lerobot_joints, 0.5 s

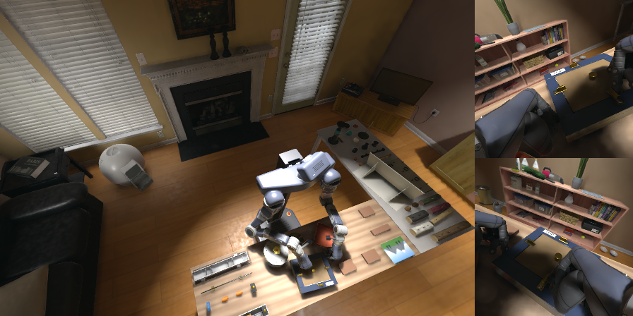R joints 69 29 -97 115 22 -67 47, 436 -78 67, -1 38 -92, 100 1 0, 0, tips 21 44 80, 18 45 124, 6 43 75, -10 41 66, -22 39 60. L joints 60 17 -77 106 26 -68 21, 458 70 43, -6 -38 -92, -99 15 0, 0, tips 21 -44 80, 17 -48 125, 6 -43 74, -10 -40 66, -22 -38 60. Torso joints 561. Base. Camera 504 -576 1587, -58 19 -79, 35 93 -3
{"right_j1.pos": 69.4, "right_j2.pos": 29.4, "right_j3.pos": -97.0, "right_j4.pos": 115.4, "right_j5.pos": 22.1, "right_j6.pos": -67.2, "right_j7.pos": 47.0, "right_grip.pos": 0, "right_thumb_x.pos": 21.4, "right_thumb_y.pos": 43.8, "right_thumb_z.pos": 80.5, "right_index_x.pos": 17.6, "right_index_y.pos": 45.2, "right_index_z.pos": 123.6, "right_middle_x.pos": 6.0, "right_middle_y.pos": 43.4, "right_middle_z.pos": 74.5, "right_ring_x.pos": -9.7, "right_ring_y.pos": 40.6, "right_ring_z.pos": 66.5, "right_little_x.pos": -22.5, "right_little_y.pos": 39.2, "right_little_z.pos": 59.5, "left_j1.pos": 59.9, "left_j2.pos": 16.7, "left_j3.pos": -77.3, "left_j4.pos": 106.2, "left_j5.pos": 26.4, "left_j6.pos": -67.6, "left_j7.pos": 21.4, "left_grip.pos": 0, "left_thumb_x.pos": 20.9, "left_thumb_y.pos": -44.3, "left_thumb_z.pos": 80.5, "left_index_x.pos": 17.1, "left_index_y.pos": -48.5, "left_index_z.pos": 124.7, "left_middle_x.pos": 6.5, "left_middle_y.pos": -43.2, "left_middle_z.pos": 74.5, "left_ring_x.pos": -9.8, "left_ring_y.pos": -39.8, "left_ring_z.pos": 66.3, "left_little_x.pos": -22.2, "left_little_y.pos": -38.3, "left_little_z.pos": 60.0, "t1.pos": 561.4, "forward.pos": 0.0, "left.pos": 0.0, "turn_left.pos": 0.0}

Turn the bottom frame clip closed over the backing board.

{"right_j1.pos": 66.1, "right_j2.pos": 28.1, "right_j3.pos": -95.9, "right_j4.pos": 114.7, "right_j5.pos": 20.4, "right_j6.pos": -67.2, "right_j7.pos": 48.4, "right_grip.pos": 0, "right_thumb_x.pos": 21.4, "right_thumb_y.pos": 43.9, "right_thumb_z.pos": 80.5, "right_index_x.pos": 15.7, "right_index_y.pos": 52.5, "right_index_z.pos": 125.4, "right_middle_x.pos": 5.8, "right_middle_y.pos": 43.2, "right_middle_z.pos": 74.4, "right_ring_x.pos": -9.7, "right_ring_y.pos": 40.6, "right_ring_z.pos": 66.4, "right_little_x.pos": -22.5, "right_little_y.pos": 39.2, "right_little_z.pos": 59.5, "left_j1.pos": 57.6, "left_j2.pos": 16.4, "left_j3.pos": -77.4, "left_j4.pos": 106.2, "left_j5.pos": 25.3, "left_j6.pos": -67.2, "left_j7.pos": 23.4, "left_grip.pos": 0, "left_thumb_x.pos": 21.4, "left_thumb_y.pos": -44.3, "left_thumb_z.pos": 80.4, "left_index_x.pos": 17.0, "left_index_y.pos": -46.7, "left_index_z.pos": 123.8, "left_middle_x.pos": 6.3, "left_middle_y.pos": -43.5, "left_middle_z.pos": 75.0, "left_ring_x.pos": -9.8, "left_ring_y.pos": -39.7, "left_ring_z.pos": 66.2, "left_little_x.pos": -22.1, "left_little_y.pos": -38.4, "left_little_z.pos": 60.4, "t1.pos": 561.3, "forward.pos": 0.0, "left.pos": -0.1, "turn_left.pos": 0.0}
